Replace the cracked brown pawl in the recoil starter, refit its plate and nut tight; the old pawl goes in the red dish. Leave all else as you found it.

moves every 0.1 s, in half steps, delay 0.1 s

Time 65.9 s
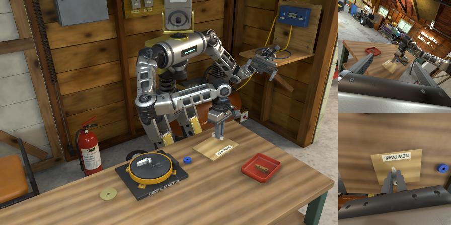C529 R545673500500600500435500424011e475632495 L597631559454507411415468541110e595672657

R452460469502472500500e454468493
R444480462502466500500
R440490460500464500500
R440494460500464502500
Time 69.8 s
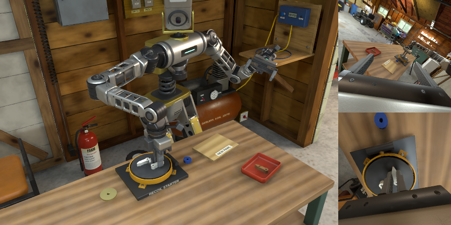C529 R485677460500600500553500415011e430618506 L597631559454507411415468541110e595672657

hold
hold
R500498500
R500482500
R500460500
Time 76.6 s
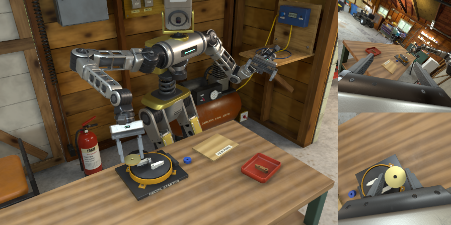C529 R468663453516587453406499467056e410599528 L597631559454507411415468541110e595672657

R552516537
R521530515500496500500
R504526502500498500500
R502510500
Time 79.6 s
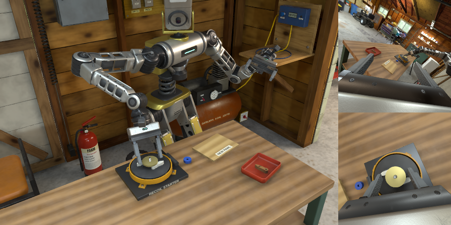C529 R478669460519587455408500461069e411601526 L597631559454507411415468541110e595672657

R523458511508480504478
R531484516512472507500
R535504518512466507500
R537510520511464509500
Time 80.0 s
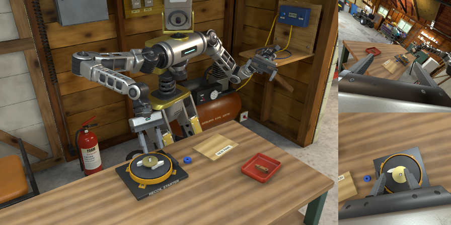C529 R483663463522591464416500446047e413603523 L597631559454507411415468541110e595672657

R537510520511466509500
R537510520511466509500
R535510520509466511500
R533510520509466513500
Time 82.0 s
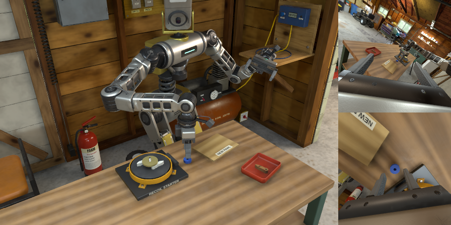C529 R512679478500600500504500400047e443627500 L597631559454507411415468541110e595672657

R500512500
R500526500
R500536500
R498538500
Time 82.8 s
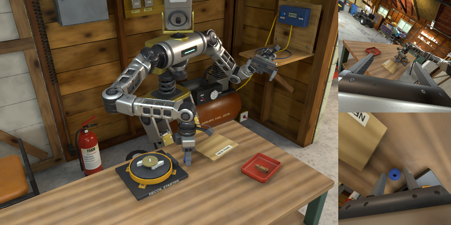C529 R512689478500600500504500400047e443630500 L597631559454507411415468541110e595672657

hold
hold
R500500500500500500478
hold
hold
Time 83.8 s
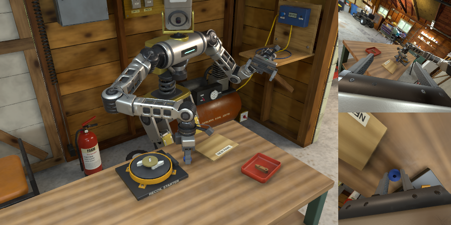C529 R512685478500600500504500400031e443628500 L597631559454507411415468541110e595672657

R492420497500494500500
R483424491500484500500
R475444486500474500500
R469470484500468500500
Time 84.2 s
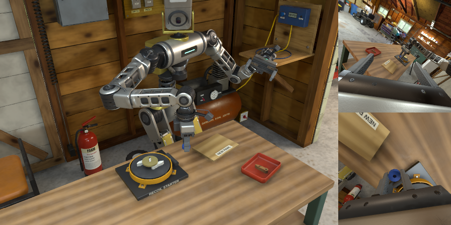C529 R509669477500600500512500401031e441624500 L597631559454507411415468541110e595672657

R463488482500464500500
R463494482500462500500
R463494482500462502500
R463494482500464502500
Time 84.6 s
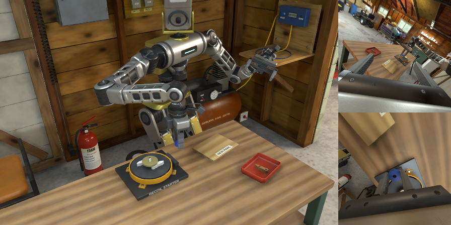C529 R502666473500600500538500408031e436621502 L597631559454507411415468541110e595672657

R461494482500464500500
R463494484500462500500
R463494482500462500500
R463494482500464500500
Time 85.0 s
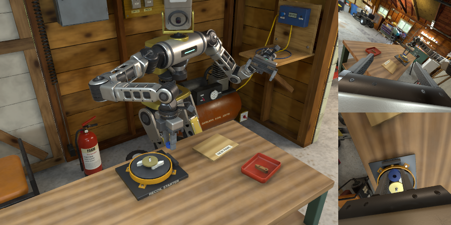C529 R494665470500600500562500422031e431618505 L597631559454507411415468541110e595672657

R463494482500464500500
R463494482500462500500
R463492482500462502500
R463492482500462502500
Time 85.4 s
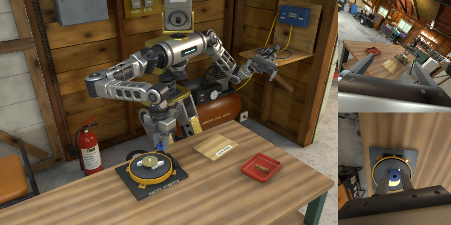C529 R485663466500600500581500441031e427616508 L597631559454507411415468541110e595672657

R463496484500464500500
R463502484500464500500
R473514486500472500500
R486528493500486500500
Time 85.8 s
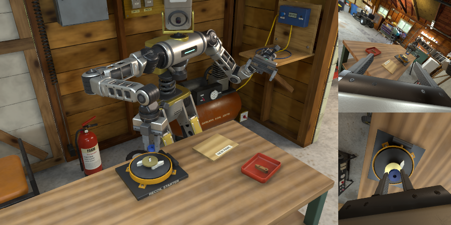C529 R478663462500600500594500465031e424614510 L597631559454507411415468541110e595672657

R496530498
hold
R500504500500500500500
hold
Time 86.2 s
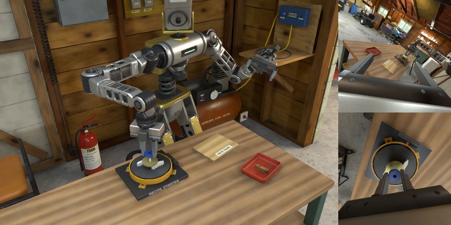C529 R477668462500600500595500468031e424614511 L597631559454507411415468541110e595672657

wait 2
R502504500
R502508500
R500510500
R500510500
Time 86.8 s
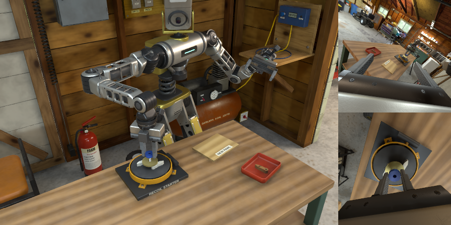C529 R477669462500600500595500468031e424614510 L597631559454507411415468541110e595672657

R500510500
R500508500
R500508500
R500506500
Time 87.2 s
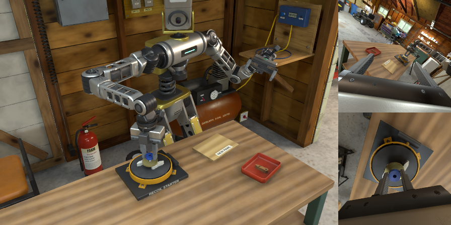C529 R477671462500600500595500468031e424614510 L597631559454507411415468541110e595672657

hold
hold
R500502502500542500500
R500502502500586500500
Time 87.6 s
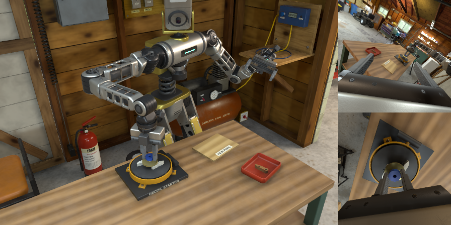C529 R477671462500600500594500465031e424614510 L597631559454507411415468541110e595672657

R500502502500602500500
R500502502500604500500
R500500502500604500500
R500500502500604500500
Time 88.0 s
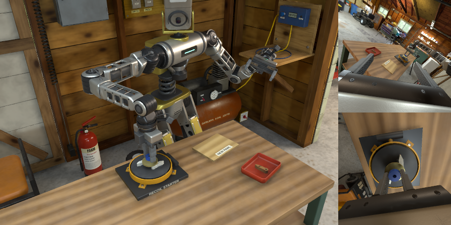C529 R477671462500600500545500410031e424614510 L597631559454507411415468541110e595672657

R500500502500604500500
R500500502500604500500
R500500502500604500500
R500500502500604500500
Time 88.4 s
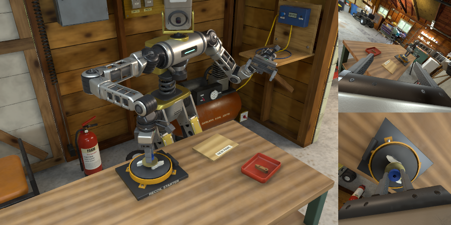C529 R477672462500600500470500405031e424614510 L597631559454507411415468541110e595672657

R500500502500604500500
R500500502500604500500
R500500500500604500500
R500500500500604500500
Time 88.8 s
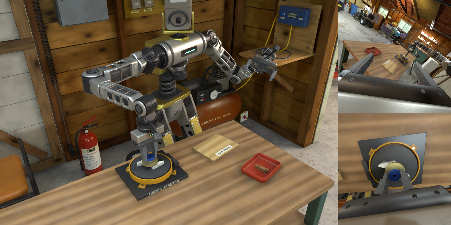C529 R477672462500600500412500453031e424614510 L597631559454507411415468541110e595672657

R500500500500604500500
R500500500500604500500
R500500500500604500500
R500500500500604500500
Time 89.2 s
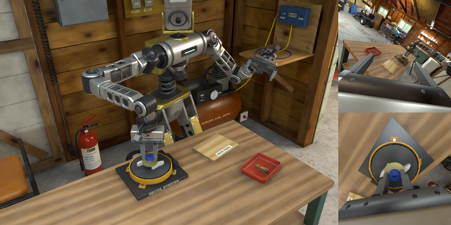C529 R477672462500600500404500527031e424614510 L597631559454507411415468541110e595672657

R500500500500604500500
R500500500500604500500
R500500502500604500500
R498500502500604500500
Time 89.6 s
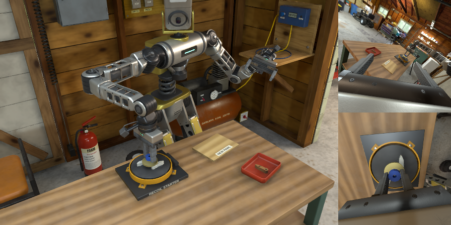C529 R477672462500600500450500587031e424614510 L597631559454507411415468541110e595672657

R498500502500604500500
R500500502500596500500
R500500502500560500500
R500500502500522500500
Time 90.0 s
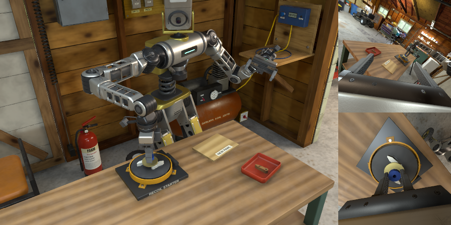C529 R477672462500600500519500598031e424614510 L597631559454507411415468541110e595672657

hold
hold
R498500502500500500510
R498500502500500500509
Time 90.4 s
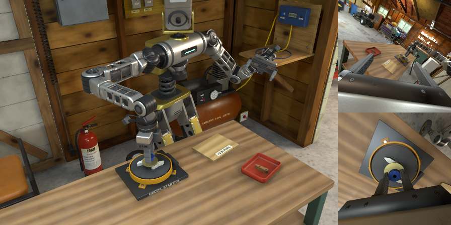C529 R477672462500600500523500597031e424614511 L597631559454507411415468541110e595672657

hold
hold
R502500498500492500500
R502500500500454500500
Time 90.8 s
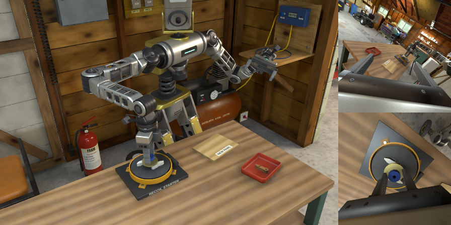C529 R477672462500600500523500597040e424614511 L597631559454507411415468541110e595672657

R500500500500412500500
R500500500500390500500
R500498500500388500500
R500500500500388500500
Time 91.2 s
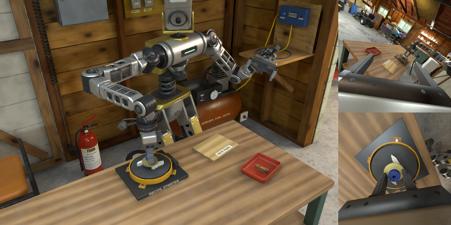C529 R477672462500600500460500592040e424614510 L597631559454507411415468541110e595672657

R500500500500388500500
R500500500498386500500
R500500500498386500500
R498500500500388500500
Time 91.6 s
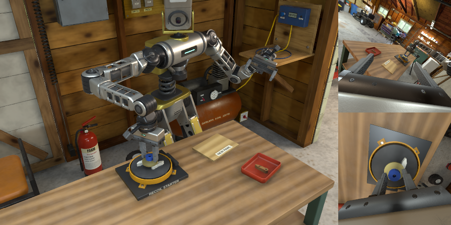C529 R477672462500600500405500532040e424614511 L597631559454507411415468541110e595672657

R500500500500388500500
R500500500500388500500
R500500500500388500500
R500500500500388500500
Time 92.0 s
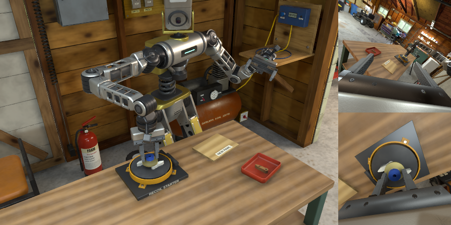C529 R477671462500600500413500451040e424614511 L597631559454507411415468541110e595672657

R500500500500386500500
R500500500500386500500
R500500500500388500500
R500500500500388500500
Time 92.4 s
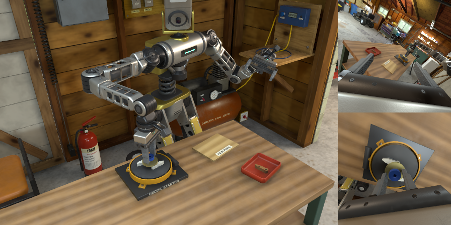C529 R477672462500600500478500403040e424614511 L597631559454507411415468541110e595672657

R500500500500388500500
R500500500500388500500
R500500500500388500500
R500500500500386500500
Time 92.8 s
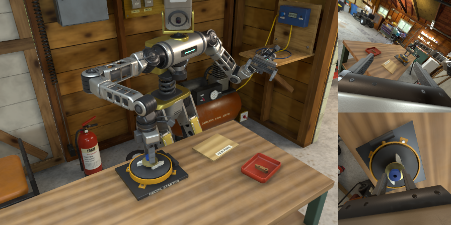C529 R477672462500600500557500418040e424614510 L597631559454507411415468541110e595672657

R500500500500386500500
R500500500500388500500
R500500500500396500500
R500500500500434500500
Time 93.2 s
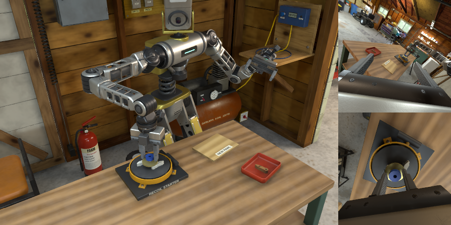C529 R477672462500600500599500487040e424614511 L597631559454507411415468541110e595672657

R500500500500476500500
R500500500500496500500
hold
R500500500500500500486
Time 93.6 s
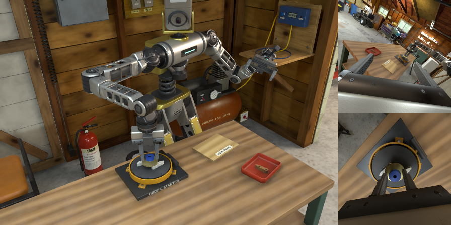C529 R477672462500600500600500507040e424614511 L597631559454507411415468541110e595672657

hold
hold
hold
R500500500500508500494
R500500500500548500500
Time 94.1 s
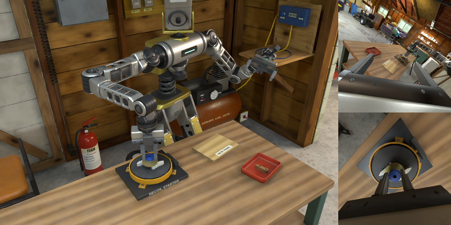C529 R477672462500600500600500506031e424614511 L597631559454507411415468541110e595672657

R500500500500588500500
R500500500500608500500
R498500500500612500500
R498500500500614500500
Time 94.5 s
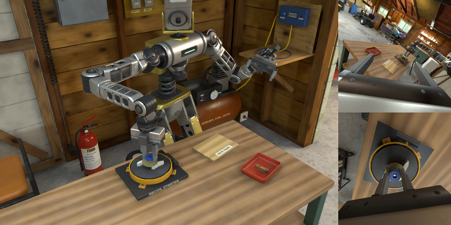C529 R477672462500600500584500445031e424614510 L597631559454507411415468541110e595672657

R498500500500614500500
R498500500500612500500
R498500500500612500500
R498500500500614500500
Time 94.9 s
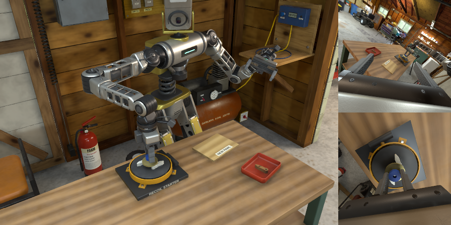C529 R477672462500600500516500401031e424614510 L597631559454507411415468541110e595672657

R498500502500614500500
R498500502500612500500
R498500502500612500500
R498500502500612500500
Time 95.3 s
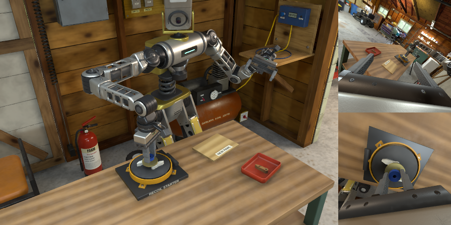C529 R477672461500600500437500422031e424614510 L597631559454507411415468541110e595672657

R498500502500614500500
R498500502500614500500
R498500504500612500500
R500500504500612500500
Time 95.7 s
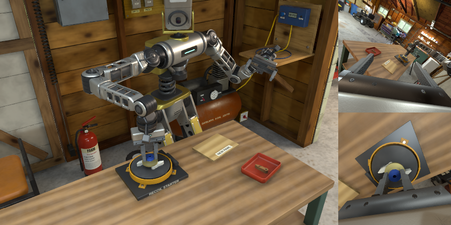C529 R477672461500600500400500495031e424614510 L597631559454507411415468541110e595672657

R500500504500612500500
R500500504500612500500
R500500504500614500500
R500500502500614500500
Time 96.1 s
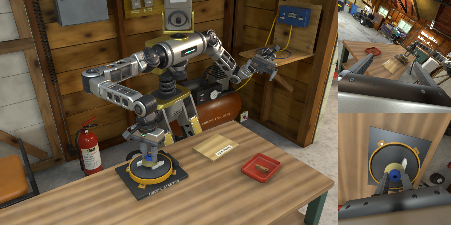C529 R477672461500600500429500570031e424614510 L597631559454507411415468541110e595672657

R500500502500612500500
R502500502500612500500
R502500502500604500500
R502500502500566500500
